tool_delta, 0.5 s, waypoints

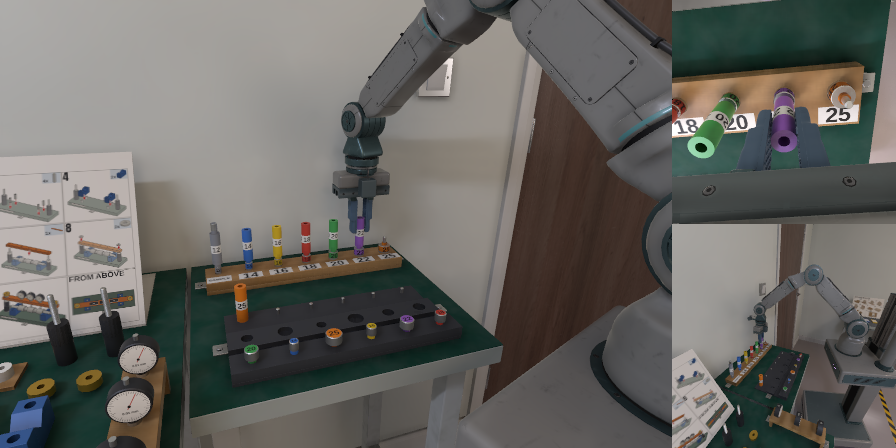R 54 308 807, 0 100 0, 95 0 31, 18. Base. Camera 392, 0 35 94, 100 -1 0

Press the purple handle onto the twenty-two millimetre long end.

R500500501500500500521 B500500500
